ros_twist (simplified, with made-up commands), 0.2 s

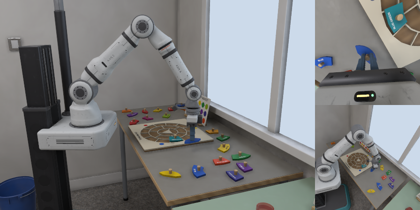R 569 13 71, -1 0 -100, 15 99 -1, 13. Base. Camera 482 -1238 575, -6 96 -26, 100 6 -2

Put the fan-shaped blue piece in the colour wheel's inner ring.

twist: {linear: {x: -0.076, y: 0.114, z: 0.008}, angular: {x: 0.04, y: -0.01, z: 1.61}}
gripper: {position: 0.000}
cmd_vel: {linear: {x: 0.000, y: 0.000}, angular: {z: 0.00}}
